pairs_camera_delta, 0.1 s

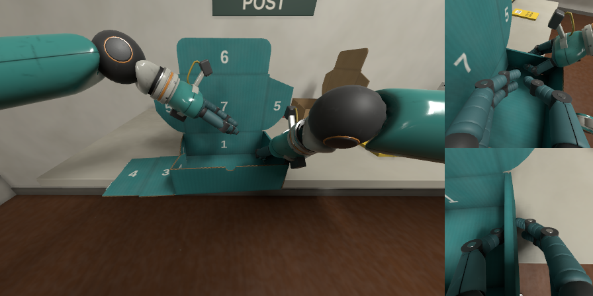R 139 24 405, -2 26 97, 100 -3 3, 10, tips 0 -21 145, 12 1 147, -12 12 144. L 18 -50 355, 76 38 52, 31 49 -82, 6, tips 0 16 146, 12 -5 147, -12 -8 147. Base. Head 0 30. Camera 1060, 0 -87 -50

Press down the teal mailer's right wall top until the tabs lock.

R: position x=+1 y=+2 z=+1 rotation rx=-0.1 ry=+0.1 rz=-0.2 grip=-10 thumb thumb_x=+0 thumb_y=+7 thumb_z=-2 index index_x=+0 index_y=-14 index_z=-8 middle middle_x=+0 middle_y=+0 middle_z=-1 | L: position x=+20 y=-1 z=+7 rotation rx=+1.3 ry=+0.6 rz=-3.7 grip=-5 thumb thumb_x=+0 thumb_y=-5 thumb_z=+0 index index_x=+0 index_y=+1 index_z=+0 middle middle_x=+0 middle_y=+3 middle_z=+0
